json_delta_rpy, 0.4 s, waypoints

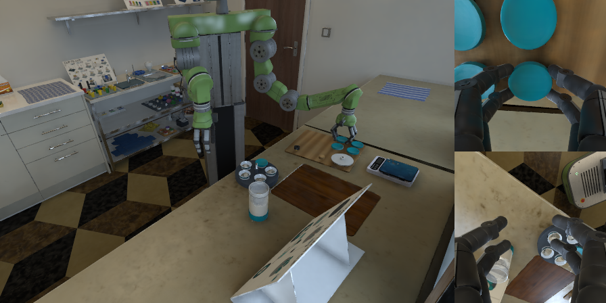R 561 -214 235, -1 0 -100, -92 40 1, 57, tips 18 -37 146, 18 36 147, -18 36 147, -18 -36 147. L 392 539 29, 0 0 -100, -82 -58 0, 41, tips 19 29 146, 18 -29 146, -18 -29 146, -18 30 146. Base. Camera 1434 -332 759, -82 19 -54, 25 97 -5

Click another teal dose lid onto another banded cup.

{"right": {"position": {"x": -0.1, "y": -0.1, "z": 0.0}, "thumb": {"thumb_x": 0.0, "thumb_y": -0.1, "thumb_z": 0.0}, "index": {"index_x": 0.0, "index_y": -0.2, "index_z": 0.0}, "middle": {"middle_x": 0.0, "middle_y": 0.3, "middle_z": 0.0}, "ring": {"ring_x": 0.0, "ring_y": 0.2, "ring_z": 0.0}}, "left": {"position": {"x": 0.2, "y": 0.4, "z": 30.5}, "rotation": {"roll": -0.1, "pitch": 0.0, "yaw": 0.0}, "grip": 0.21, "thumb": {"thumb_x": -0.3, "thumb_y": -9.6, "thumb_z": -2.6}, "index": {"index_x": 0.0, "index_y": 14.6, "index_z": -4.0}, "middle": {"middle_x": 0.0, "middle_y": 15.5, "middle_z": -4.1}, "ring": {"ring_x": 0.0, "ring_y": -14.4, "ring_z": -4.1}}}
